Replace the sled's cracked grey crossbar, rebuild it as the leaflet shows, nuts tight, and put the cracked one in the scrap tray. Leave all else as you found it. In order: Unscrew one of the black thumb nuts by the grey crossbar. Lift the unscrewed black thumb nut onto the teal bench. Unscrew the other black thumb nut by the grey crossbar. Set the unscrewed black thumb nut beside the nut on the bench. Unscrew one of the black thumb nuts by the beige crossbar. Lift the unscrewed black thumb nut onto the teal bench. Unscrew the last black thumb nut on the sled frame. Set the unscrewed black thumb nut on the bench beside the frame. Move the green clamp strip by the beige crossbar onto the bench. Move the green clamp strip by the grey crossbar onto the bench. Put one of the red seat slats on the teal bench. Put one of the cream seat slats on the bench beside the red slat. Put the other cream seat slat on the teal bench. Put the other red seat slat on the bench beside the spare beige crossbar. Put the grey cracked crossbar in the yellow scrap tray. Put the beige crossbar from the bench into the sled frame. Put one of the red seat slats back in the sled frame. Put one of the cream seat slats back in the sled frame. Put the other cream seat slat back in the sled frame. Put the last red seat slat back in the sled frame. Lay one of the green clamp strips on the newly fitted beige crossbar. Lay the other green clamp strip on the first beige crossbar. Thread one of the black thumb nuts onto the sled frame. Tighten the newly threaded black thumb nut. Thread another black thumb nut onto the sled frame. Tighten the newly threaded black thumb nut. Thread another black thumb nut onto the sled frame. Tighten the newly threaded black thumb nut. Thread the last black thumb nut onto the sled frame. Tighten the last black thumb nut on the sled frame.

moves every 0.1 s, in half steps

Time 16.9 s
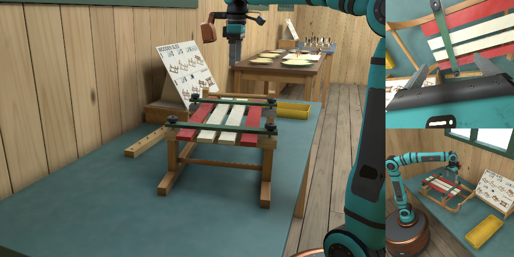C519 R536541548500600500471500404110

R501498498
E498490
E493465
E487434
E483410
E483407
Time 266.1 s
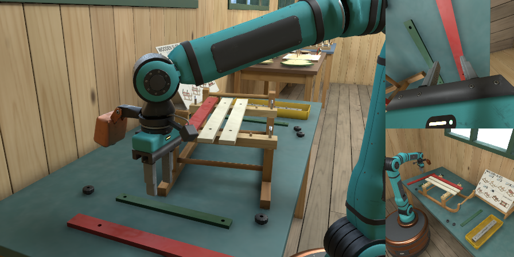C519 R479590407500600501455501411049

R482626462496482502500
R493606481498492501500
R499578492
R499546498
hold
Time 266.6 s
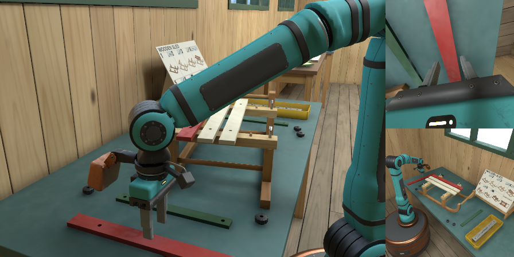C519 R477610403500600500460500408049

R501506502
hold
R503498501
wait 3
R502498504
hold
hold
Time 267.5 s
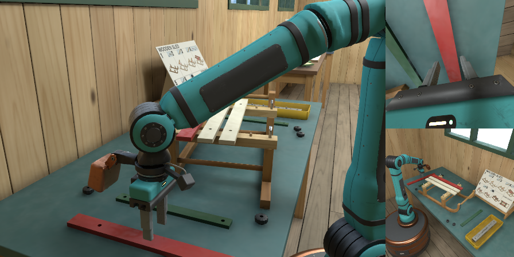C519 R477610403500600500460500408049

R503496501
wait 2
R502508499
R502520499
R503534501
R503540501
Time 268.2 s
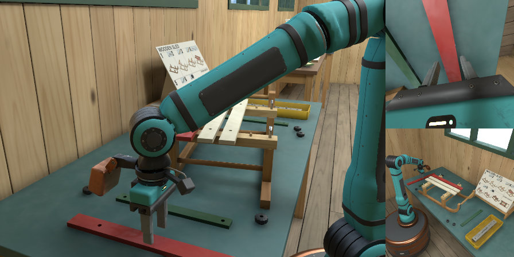C519 R477613403500600500460500408049

R501536502
R501528502
R503516501
hold
hold
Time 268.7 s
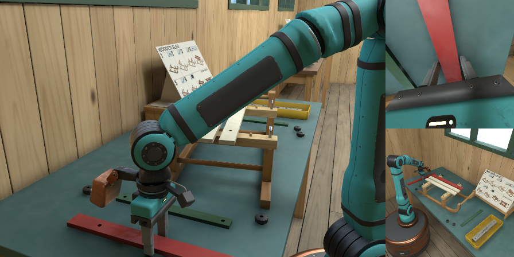C519 R478620403500600500460500408049

hold
R501498502500500500460
R501498502500500500460
R503498501500500500460
R502498499500500500490
R502498499500500500490
R502498499500500500490
R503496501
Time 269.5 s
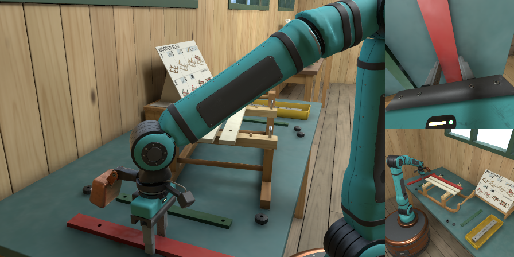C519 R477620403500600500460500408041

R501492502
R501484502
R501472502
R503462501
R503462501
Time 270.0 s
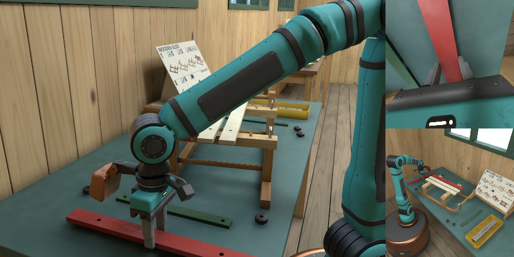C519 R477615403500600500460500408041

R503468501
R500480500
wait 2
R503496501
hold
R503494501
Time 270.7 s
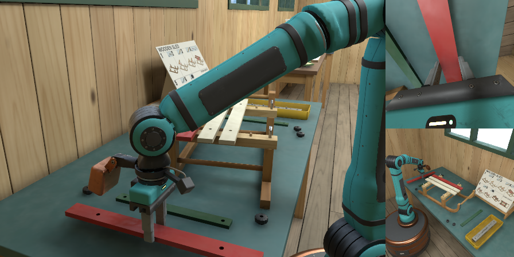C519 R477612403500600500460500408041

R503484501
R503466501
R507436506500504500500
R509408511500508500500
R518382525500518500500
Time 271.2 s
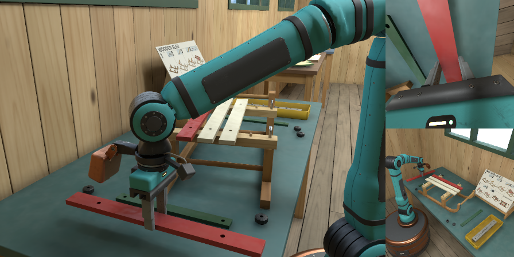C519 R478603404500600500458500409041

R527368538500526500500
R540368558500538500500
R551378575500544500500
R564400592500548500500
R571418604500548500500
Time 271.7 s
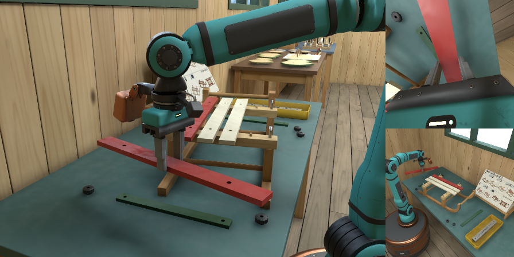C519 R487575417500600499434499425041

R580438614501548499500
R583454622503550500500
R586472626503550500500
R587482627503550500500
R588490626503548499500
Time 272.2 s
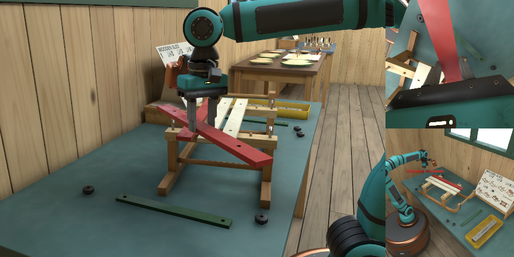C519 R505566444499600499410498456041

R587496627504550497500
R588498627503550497500
R587500627502550499500
R587500626502548498500
R586500623502548498500
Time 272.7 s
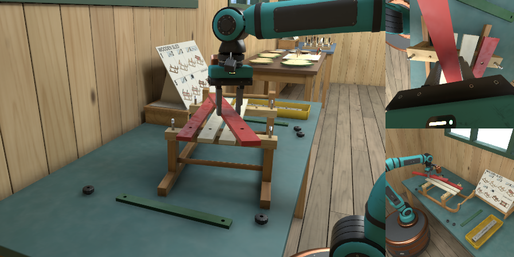C519 R524565472499600499400499494041

R585500621502544498500
R584500621502538498500
R580504618504528498500
R577512612504520497500
R562528590504512497500
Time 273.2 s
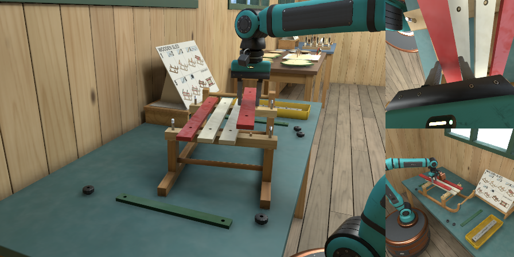C519 R542566499499600499402499521041

R544544562
R524550533
R512544514
R505528503
hold
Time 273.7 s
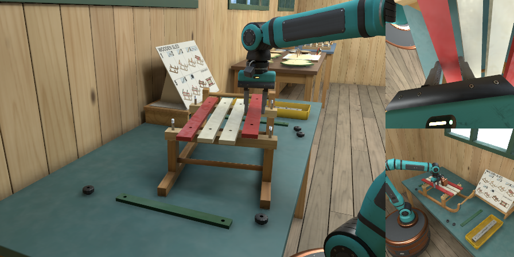C519 R548575507500600500403500524041

R502502500
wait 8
R501498498
hold
hold
hold
R502498500
R502500500498498500500
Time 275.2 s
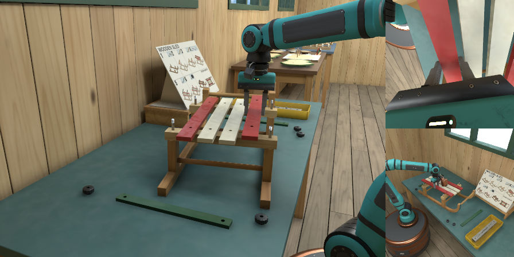C519 R548576507500600500403500523041

hold
R501500498500502500500
R501502498
R501506498
R502510500
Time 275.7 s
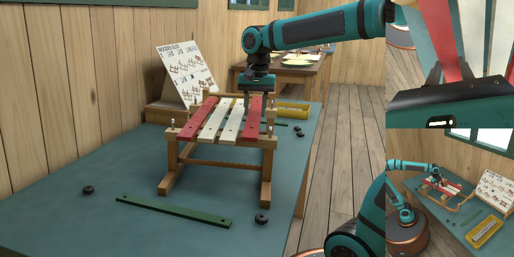C519 R548578507500600500403500524041

R500512500
R502514500
R502516500
hold
hold
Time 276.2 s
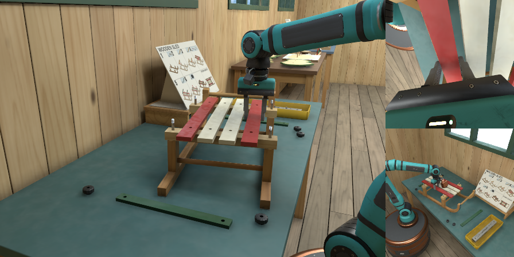C519 R548581507500600500403500524041

hold
R502502500500500500510
R502502500500500500508
hold
R501498498
R501490498
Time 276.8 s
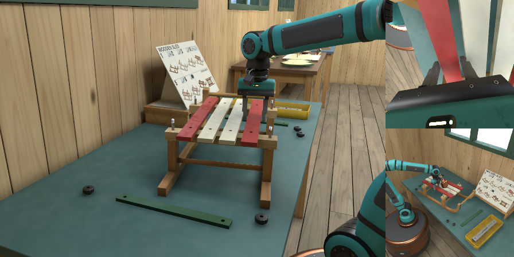C519 R548581507500600500403500524049

R501478498
R501460506
R503442514500498502500
R509442535500496502500
R515458560500492500500
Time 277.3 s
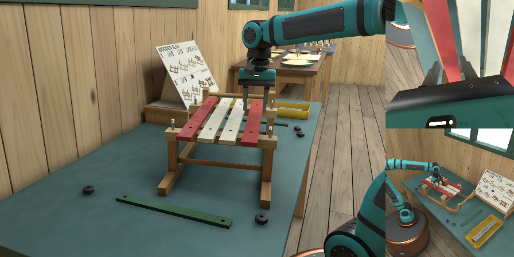C519 R548572509499600500403499523049

R520480594500484500500
R525492621500474500500
R529498639500466500500
R532498647500458500500
R532500650502454500500
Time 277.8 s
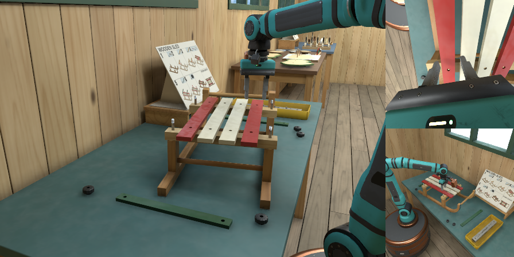C519 R553570536499600499400499502049

R532498649502450500500
R530498650502450498500
R531498649502450498500
R531500650502450498500
R531500649502450501500
